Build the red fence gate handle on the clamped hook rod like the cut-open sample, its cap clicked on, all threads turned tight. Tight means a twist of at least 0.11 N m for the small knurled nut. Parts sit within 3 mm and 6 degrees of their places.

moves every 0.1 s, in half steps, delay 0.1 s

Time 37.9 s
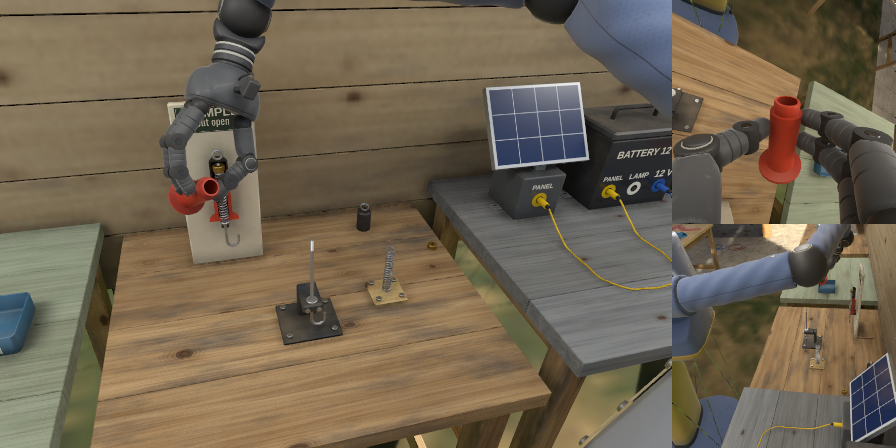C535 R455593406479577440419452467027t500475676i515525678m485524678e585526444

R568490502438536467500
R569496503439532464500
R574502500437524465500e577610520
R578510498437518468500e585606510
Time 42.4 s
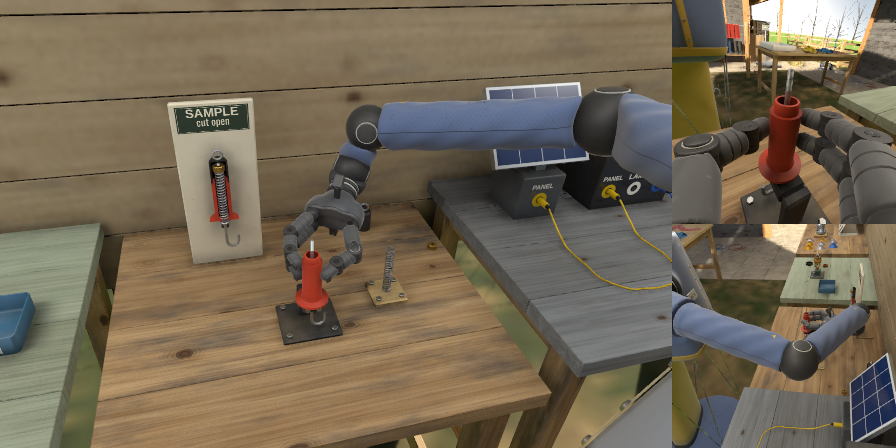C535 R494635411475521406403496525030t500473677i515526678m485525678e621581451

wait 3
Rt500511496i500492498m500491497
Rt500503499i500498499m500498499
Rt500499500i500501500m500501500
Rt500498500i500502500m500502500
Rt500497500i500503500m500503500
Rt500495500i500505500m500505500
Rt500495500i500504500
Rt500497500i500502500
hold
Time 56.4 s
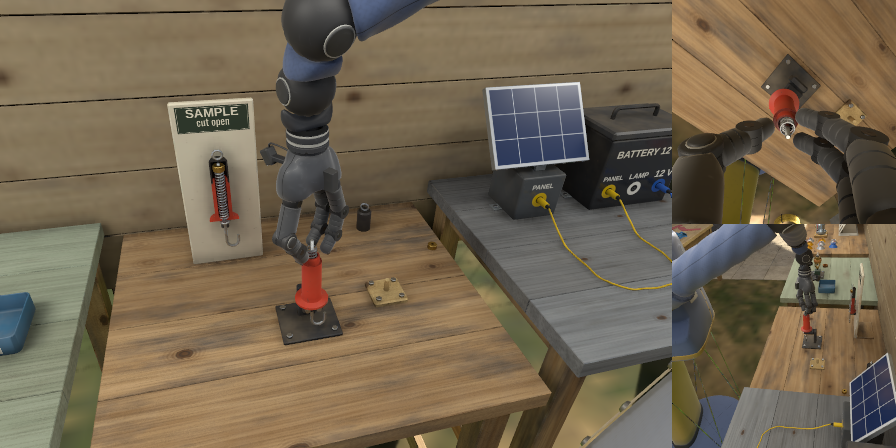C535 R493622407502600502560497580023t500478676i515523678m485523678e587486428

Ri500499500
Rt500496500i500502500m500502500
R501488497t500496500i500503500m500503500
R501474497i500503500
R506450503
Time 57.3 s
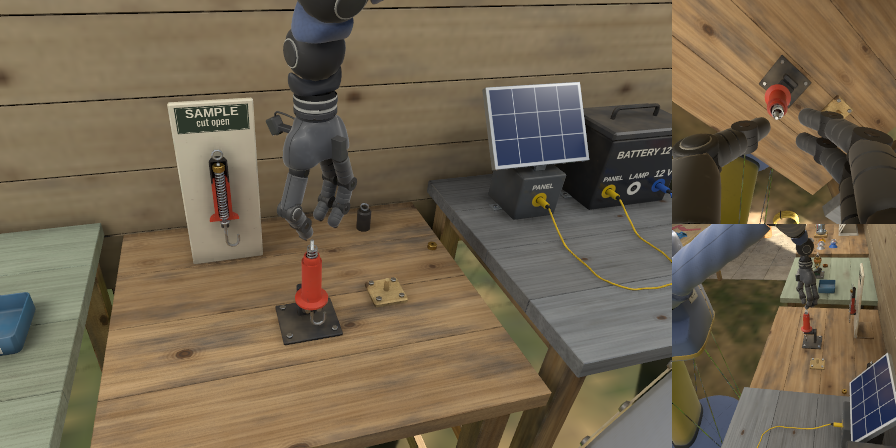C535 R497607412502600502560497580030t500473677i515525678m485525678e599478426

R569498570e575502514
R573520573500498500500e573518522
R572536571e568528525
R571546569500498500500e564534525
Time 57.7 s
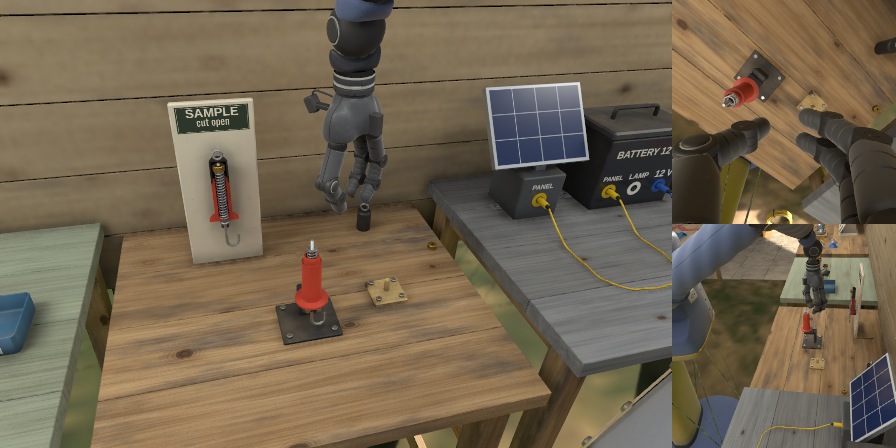C535 R512609427501600502559498581030t500473677i515525678m485525678e615480430

R569550566e559538525
R566552565500498500500e556540525
R565556564500498500500e559554530
R564562565e562578538
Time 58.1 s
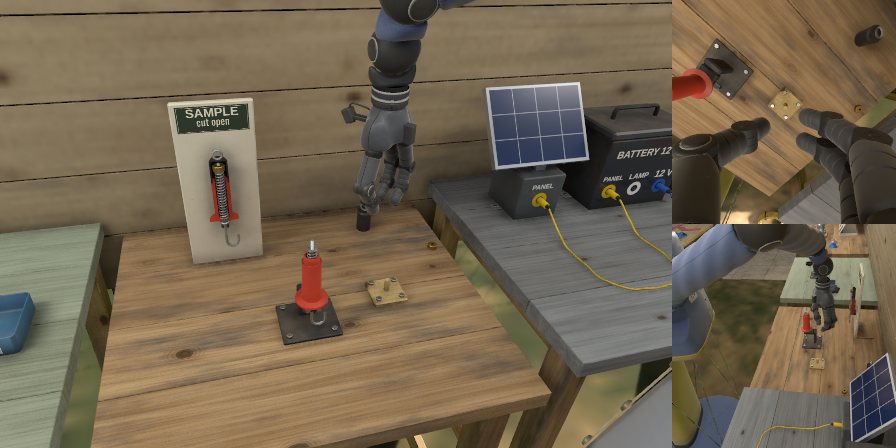C535 R526620442501600500558499582030t500473677i515525678m485525678e627489435

R563564563500498500500
R562566561e557572529
R561564559e557582529
R560568558501498502500
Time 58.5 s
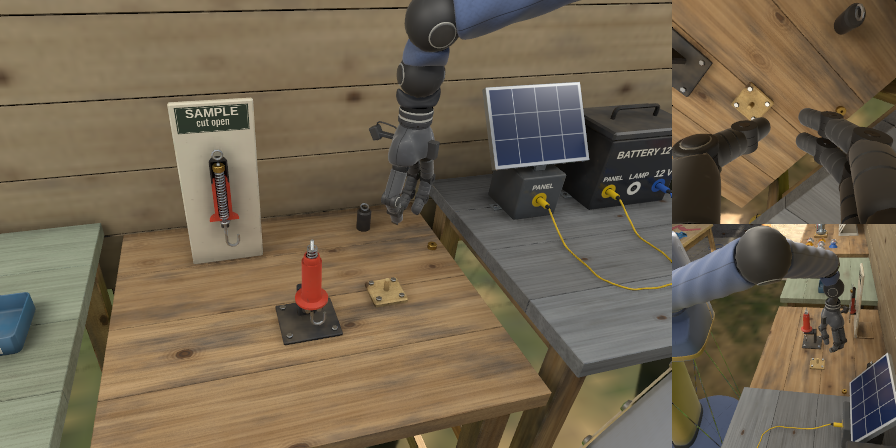C535 R540634456500600500557500582030t500473677i515525678m485525678e640505442

R559572556
R557570557
R554572552
R544564544502498499500
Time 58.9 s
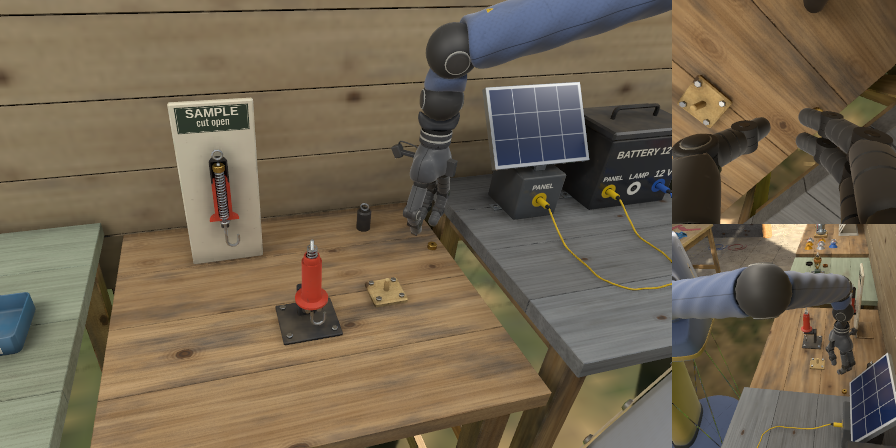C535 R552650469500600499556501583030t500473677i515525678m485525678e648516445

R534552534
R521536520
R513524511
R505512501
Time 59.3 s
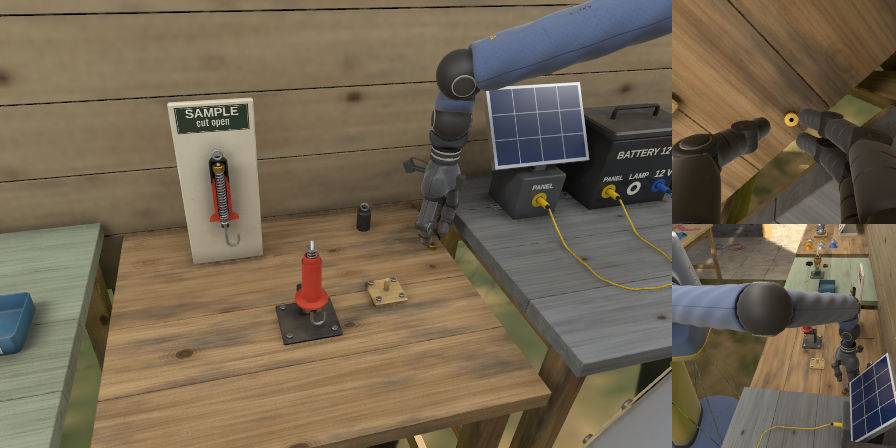C535 R559660476500600499556500583030t500473677i515525678m485525678e650522446

hold
hold
Rt500501500i500499500m500499500e496498500
R499500498t500503499
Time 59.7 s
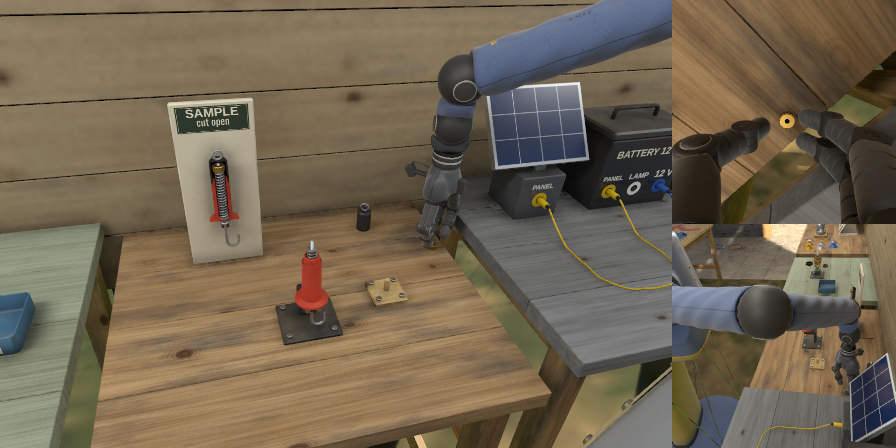C535 R559662476500600500556500583030t500473677i515525678m485525678e650522446

R499504498t500501500
R501508497t500502500i500499500
R502510499t500500501e506526506
R502508499e511538507
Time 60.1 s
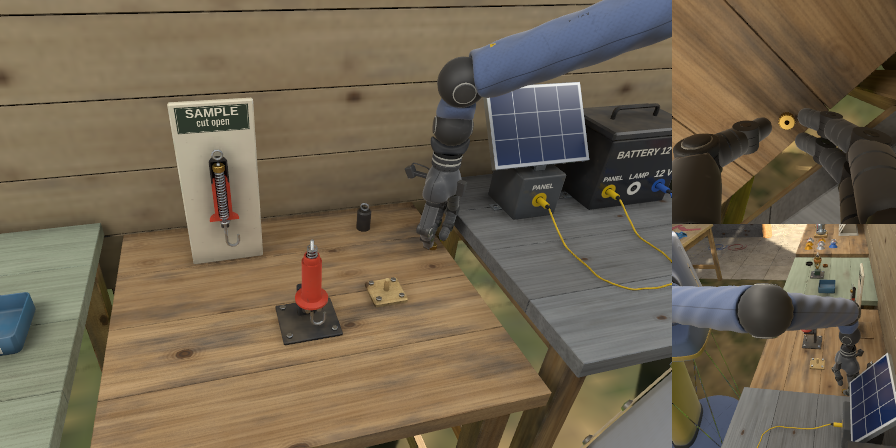C535 R559664476500600500556500583027t500475676i515524678m485524678e650524446

R499508498t500499500e510532506
R501508497e505524504
R499506498
R499504498
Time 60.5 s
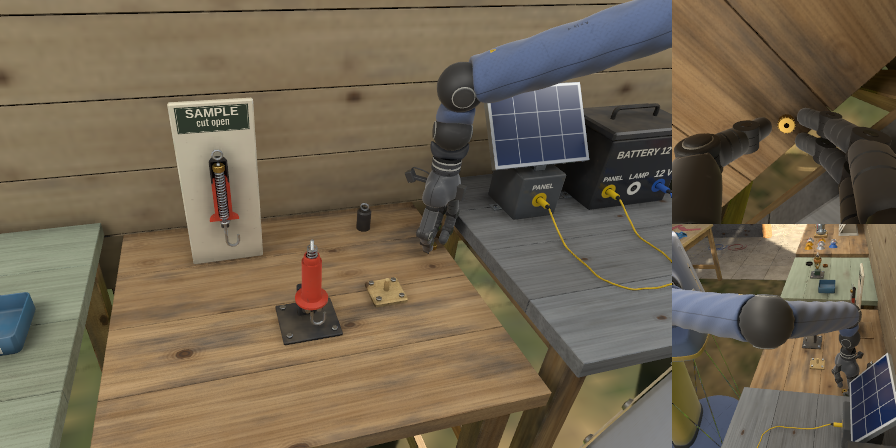C535 R560666476500600500556500583028t500474677i515524678m485524678e652528447

R498504497
R499504498
R499504498
R499496498
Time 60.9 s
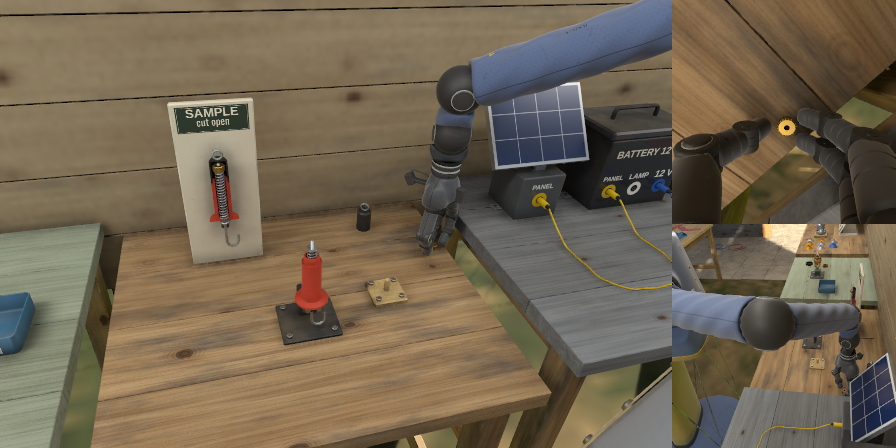C535 R559667476500600500556500583028t500474676i515524678m485524678e652529447

hold
hold
hold
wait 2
Rt500505500i500496500m500496500
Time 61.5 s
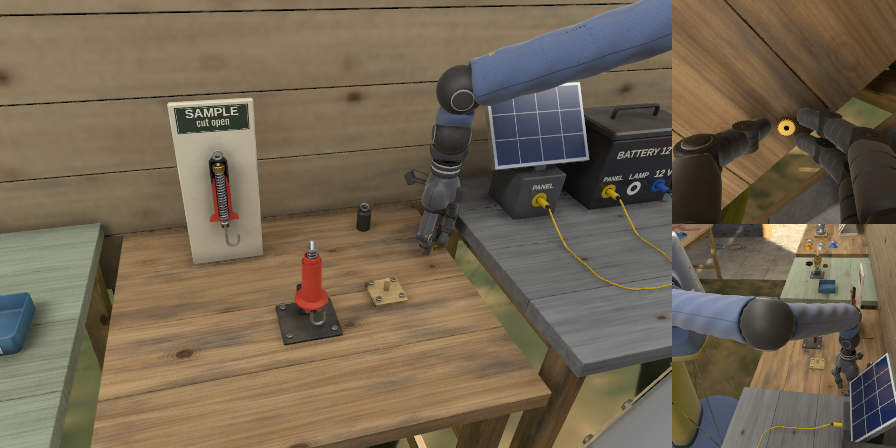C535 R559667476500600500556500583028t500474676i515524678m485524678e652529447

hold
Rt500505500i500496500m500496500
Rt500505500i500496500m500496500
Rt500505500i500496500m500496500
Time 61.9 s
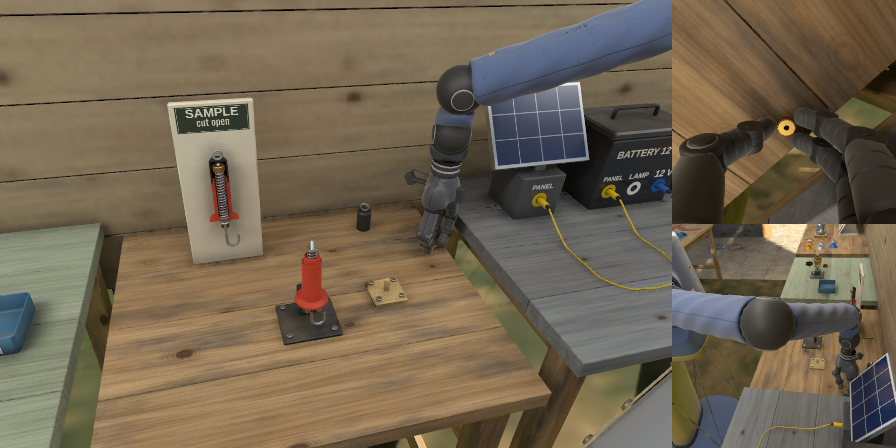C535 R559667476500600500556500583017t500480676i515519678m485520678e652529447

Rt500505500i500496500m500496500
Rt500499500i500495500m500496500
R501498497t500501500i500499500m500499500
Rt500505498i500498499m500498499
Rt500508497i500497498m500498499
hold
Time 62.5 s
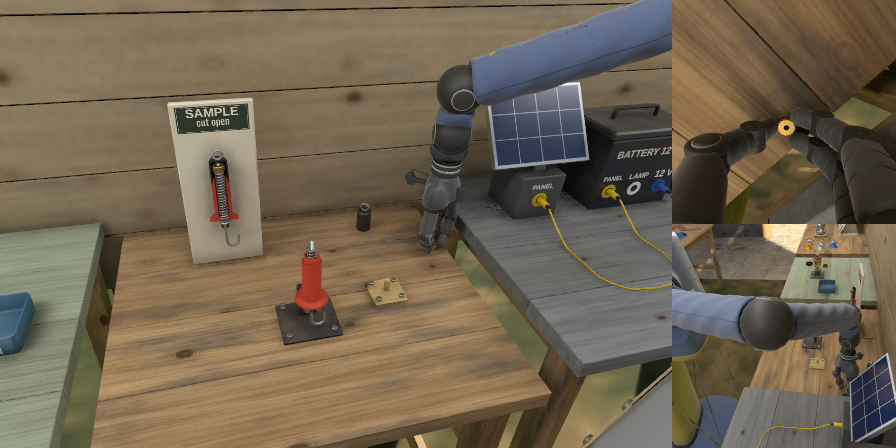C535 R560667476500600500556500583012t500483677i515517678m485517678e652529447

Rt500506498i500496499m500496499
Ri500495499
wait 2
R497484495
R492468491
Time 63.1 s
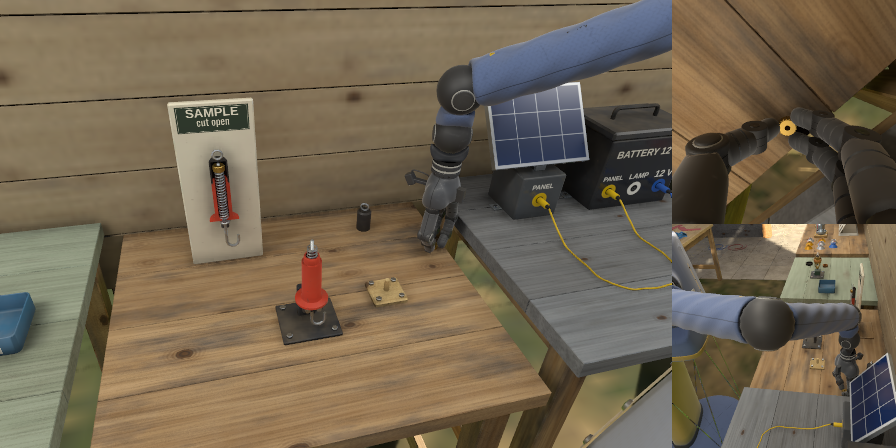C535 R560666476500600500556500583011t500484676i515517678m485517678e652528447

R475450473500496500500
R456440454500492500500
R441434440500484500500
R435434434500476500500
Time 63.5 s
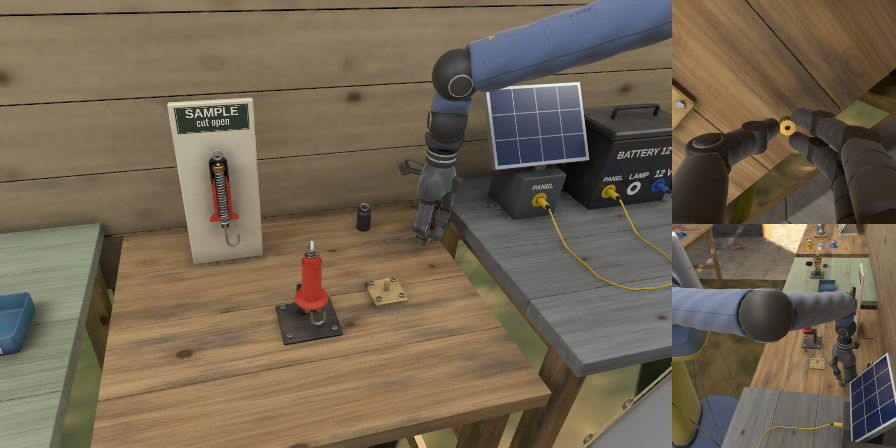C535 R552655468499600500550500586010t500484676i515517678m485517678e649522446

R432434431499470498500e447454497
R433436430499468498500e446452495
R431436430500466500500e445456493
R432438429500466500500
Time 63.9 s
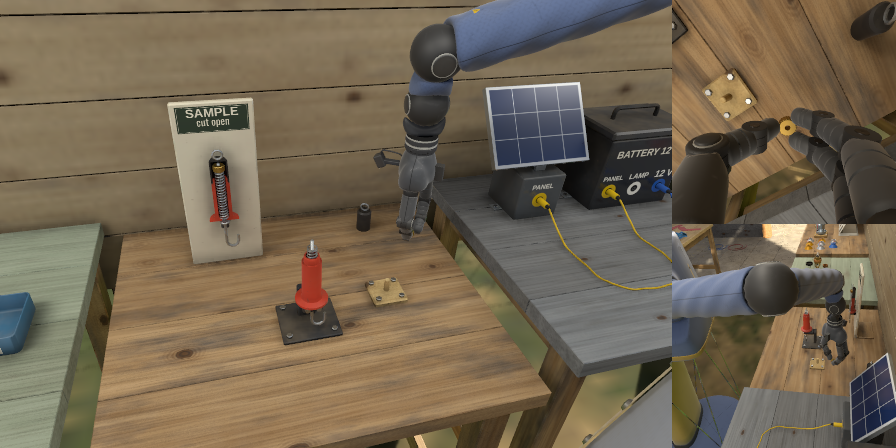C535 R538642454500600501529499596010t500484676i515517678m485517678e638512445

R431438427497466499500
R430438428497466499500
R430440428500466500500
R430440428500466500500e439456483
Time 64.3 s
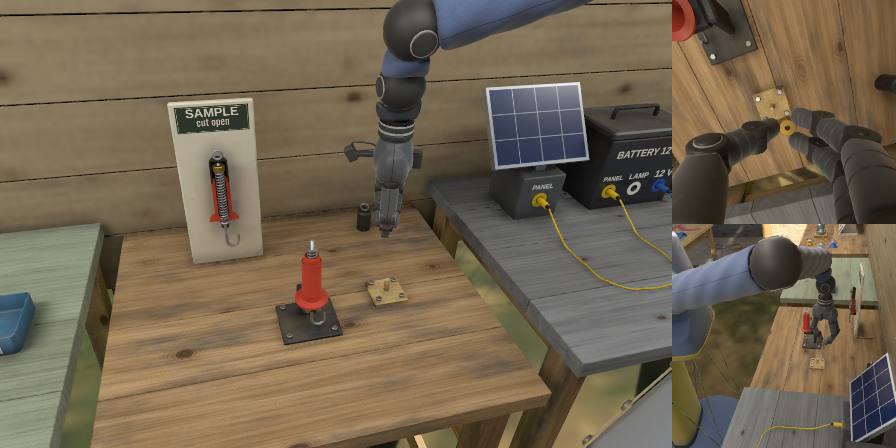C535 R523629439500600500504500600010t500484676i515517678m485517678e625503442

R430440428500466500500e435456480
R430440428500466500500e436458478
R431442427497466499500e436462478
R431442430497470499500e436464475
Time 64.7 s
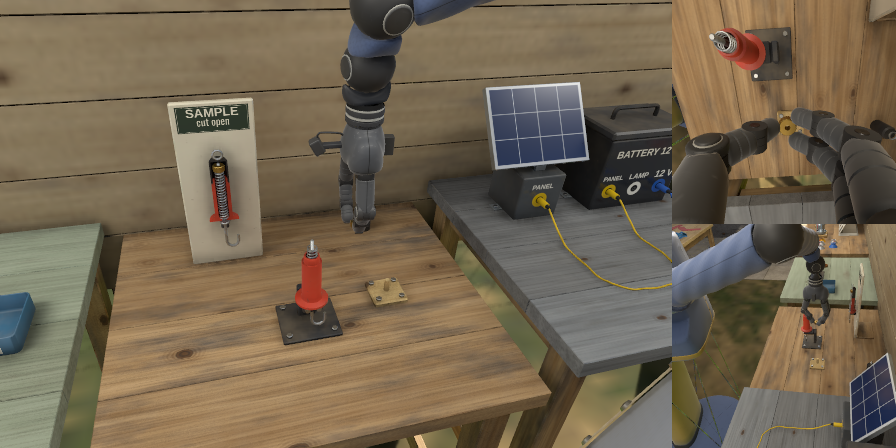C535 R509617423500600500479500598010t500484676i515517678m485517678e611493437

R434446432500478500500
R439452436500486500500
R455462452498492501500
R470476469
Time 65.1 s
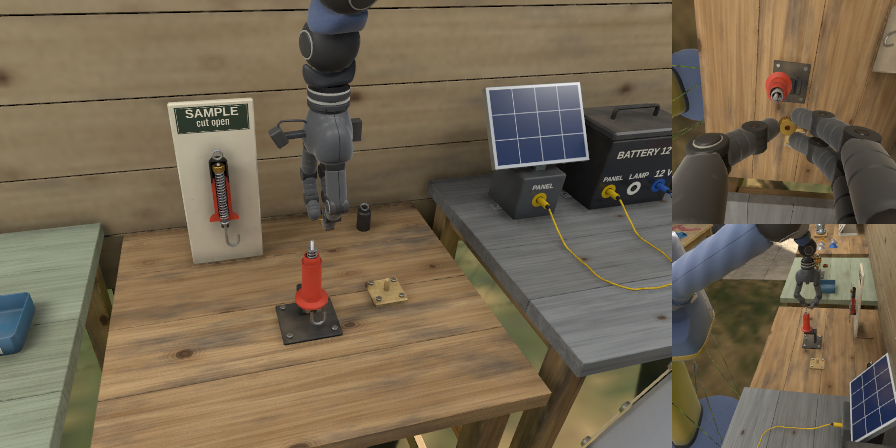C535 R497607411500600500468500595010t500484676i515517678m485517678e599486431

R486488485
R496494493500500500500
hold
hold
R495506491
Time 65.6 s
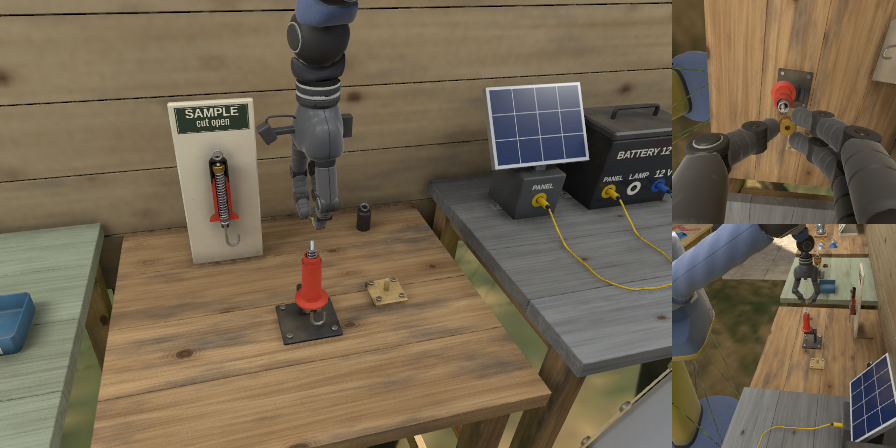C535 R495606409500600500467500595010t500484676i515517678m485517678e597485430

R492516486
R493526488
R496528493
R498524497
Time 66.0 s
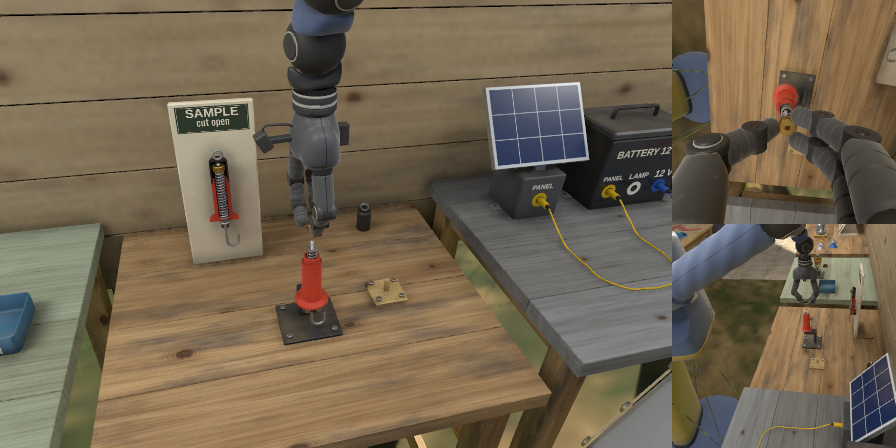C535 R494610407500600500467500595010t500484676i515517678m485517678e595488432

R500516496
R500512496
R500510496
hold
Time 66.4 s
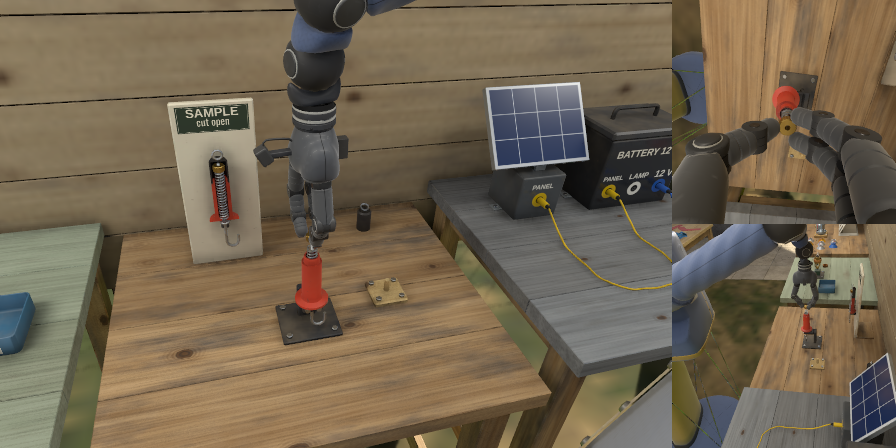C535 R494614407500600500467500595010t500484676i515517678m485517678e594490433

R499500498
hold
hold
R498502497i500494497m500495498
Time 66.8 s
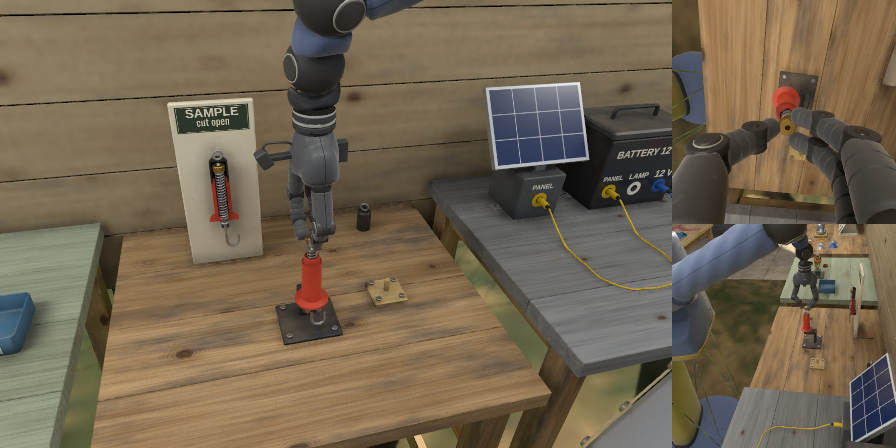C535 R494615407500600500467500595010t500484676i515517678m485516678e594491433

R498506497t500507498i500493497m500494498
R499506498i500493497
R499504498500504500500t500508497
R498502497500530500500e500508504
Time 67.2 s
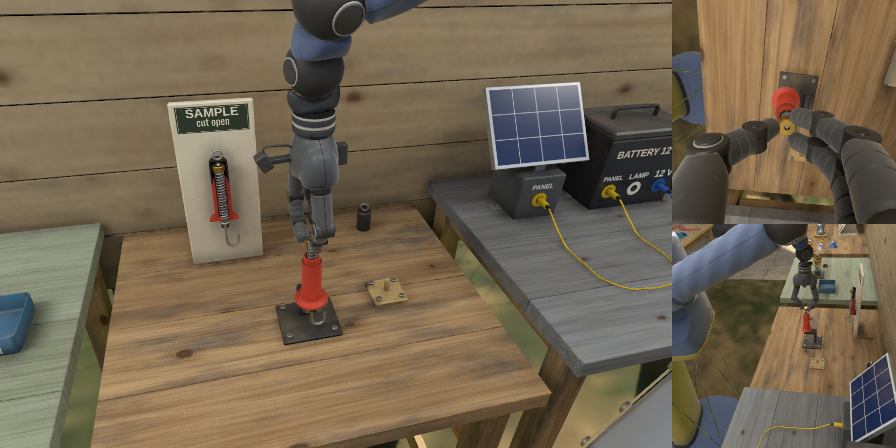C535 R494616407500600500468500595010t500484677i515516677m485515677e593492433

R498500497501558502500
R498500497503582501500
R499500498500594500500
R497500499500600500500
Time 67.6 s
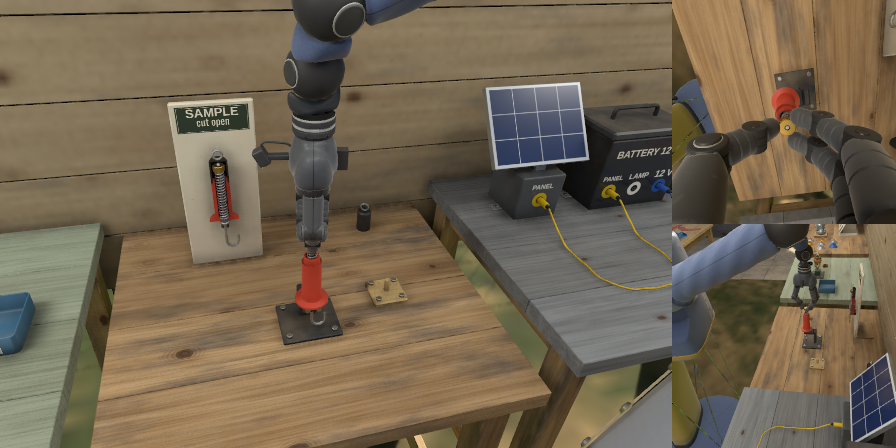C535 R493616407500600500512500599009t500484677i515516677m485515677e593495435

R497500499500602500500e498526513
R497500499500602500500
R499500498500602500500
R500500500500602500500
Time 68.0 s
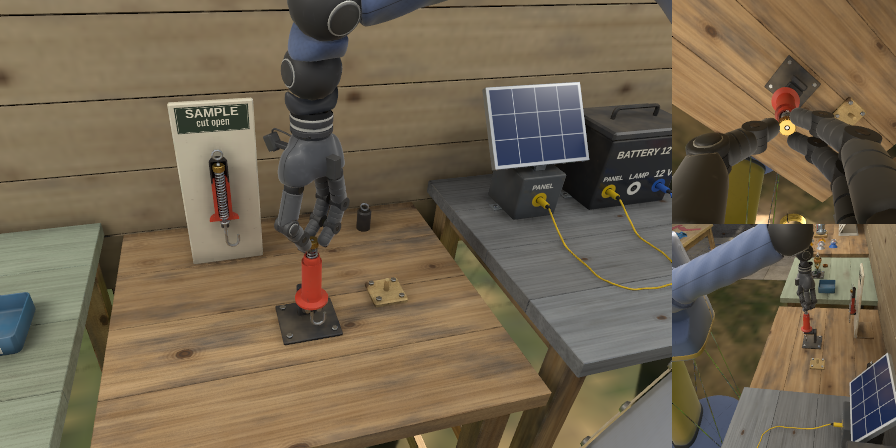C535 R493616407500600500576500565009t500484677i515516677m485515677e593501438

R500500500502600499500e499522510
R500500500502600499500
R502500499500600500500
R502500499500598500500
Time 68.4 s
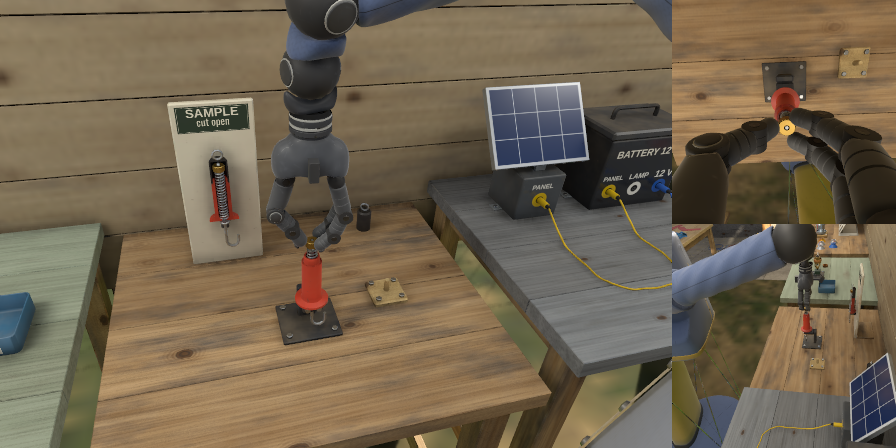C535 R493616408500600500600500498009t500483677i515515677m485515677e594505440

R502500499500594500500e499506503
R502500499500594500500e497480490
R503500498500592500500
R503500498500592500500e502510503
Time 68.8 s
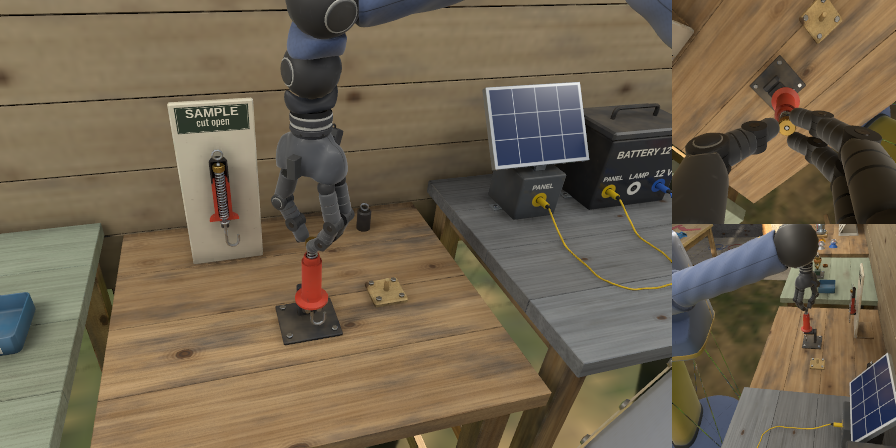C535 R493617409500600500575500434009t500483677i515515677m485515677e594505440

R503500498500592500500
R502500496500594500500e501514506
R502500496499592498500e500488496
R502500496499590498500e500488496
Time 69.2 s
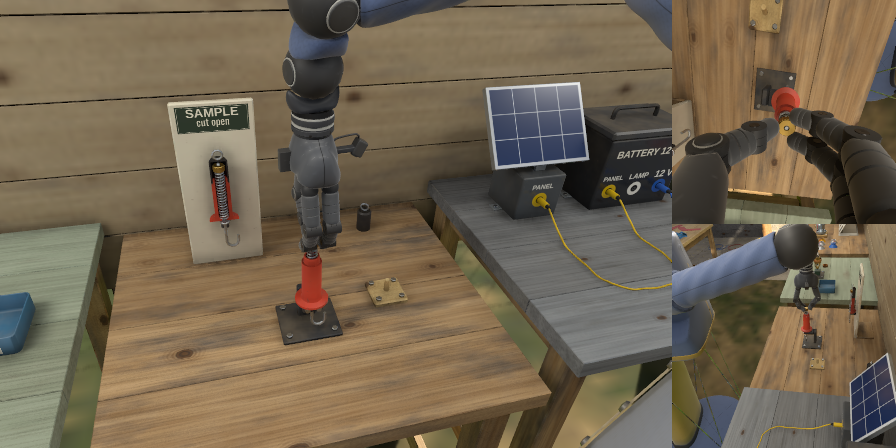C535 R493617409500600500517500402009t500483677i515515677m485515677e594505440

R504500495500590500500
R504500495500590500500t500509497i500495499
R504500495500590500500e502520508
R501500495500590500500e500488496
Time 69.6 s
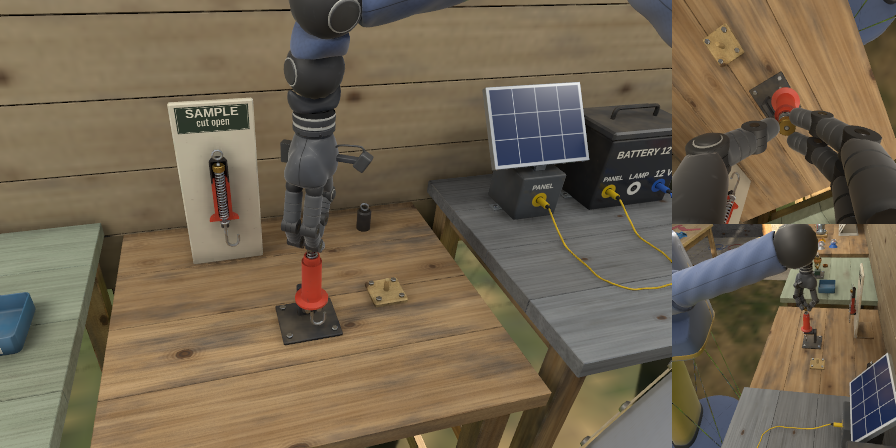C535 R494617409500600500454500411009t500484677i515516677m485515677e595507441

R500500493500588500500e500482493
R500500493500588500500
R500500493500590500500e502520508
R500500493500590500500
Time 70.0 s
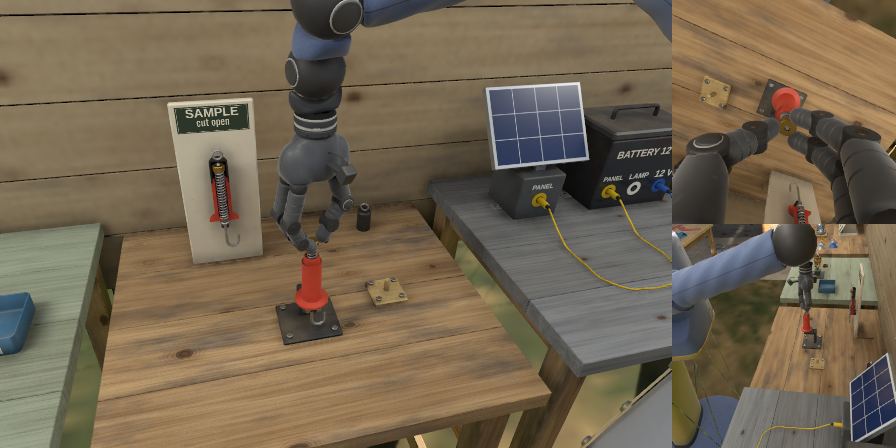C535 R494617408500600500409500458009t500484677i515516678m485515677e595506440

R499500494500590500500e502506503
R499500494500590500500e501482495
R499500494500588500500e502488496
R497500495500588500500t500506498i500496499m500497499e504502502
